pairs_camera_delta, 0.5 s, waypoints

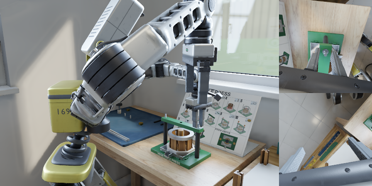R 141 -1 582, 1 97 22, -3 -22 97, 110. L 253 132 997, 2 98 22, -83 14 -54, 28. Base. Camera 535, -2 -97 -22

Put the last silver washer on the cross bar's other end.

R: position x=+0 y=+0 z=+0 | L: position x=-21 y=-43 z=+11 rotation rx=+0.0 ry=+4.3 rz=+1.3 | base forward=+0 left=+0 turn_left=+0.0
